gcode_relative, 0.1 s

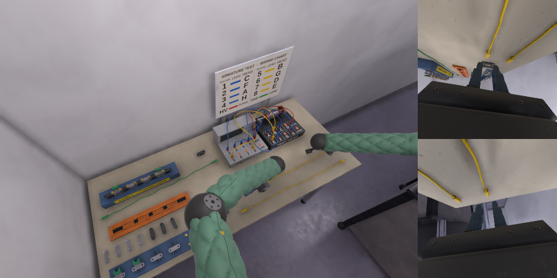R 630 -723 864, -8 -70 -71, 99 -10 -1, 22. L 679 -163 862, 5 70 -71, -100 8 1, 22. Base. Camera 439 153 1867, 50 -27 -82, -53 -85 -4

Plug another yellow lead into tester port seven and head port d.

T1 G91 G1 X0.5 Y-1.3 Z-4.4
T2 G91 G1 X0.9 Y1.2 Z-4.6
